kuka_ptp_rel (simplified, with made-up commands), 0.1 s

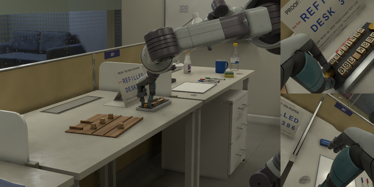R joints 77 55 -34 129 52 -97 51, 647 -249 288, 0 0 -100, 100 0 0, 119, tips 21 -14 152, 30 130 154, 6 130 155. L joints 102 60 -97 117 37 -54 64, 689 214 43, 1 1 -100, -98 19 -1, 12, tips 22 -35 153, 23 -78 155, 9 -56 78. Torso joints 420. Base. Camera -602 2032 555, 58 -79 -20, -81 -59 0

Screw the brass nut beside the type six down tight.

R: PTP_REL {A1 -0.04, A2 0.02, A3 0.01, A4 -0.03, A5 0.01, A6 0.05, A7 -0.02}
L: PTP_REL {A1 -0.17, A2 -0.23, A3 0.54, A4 0.41, A5 -0.50, A6 -1.88, A7 2.04}
L: GRIP(12.6)
